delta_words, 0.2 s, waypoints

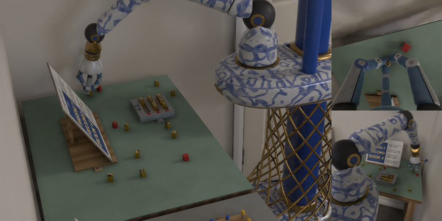R -347 961 1870, -22 97 12, 87 25 -43, 10, tips 0 -9 143, 13 4 146, -15 5 145. Base. Camera 990, -2 50 87, 100 5 0

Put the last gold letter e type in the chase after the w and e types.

R up 21 cw 1 close 10t500499501i492499497m508499497 B500500500
